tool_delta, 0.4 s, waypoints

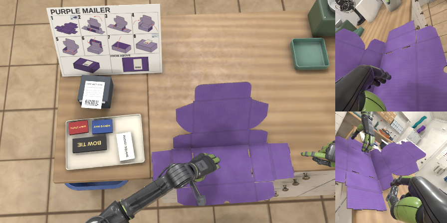R 546 1288 326, -34 93 15, -83 -37 41, 0, tips 32 79 94, 29 110 121, 5 40 64, -10 38 59, -22 37 54. L 141 1333 282, 3 100 1, -83 3 -55, 96, tips 15 10 123, 21 -104 125, 4 -105 125, -12 -105 122, -28 -100 104. Base. Camera 2286, 0 93 37, 100 0 0

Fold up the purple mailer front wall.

R574500547484498505500t500500500i500500500m500500500r500500500l500500500 L492464496499499525473t500481501i500517501m500515500r500517500l500512505 B500500500
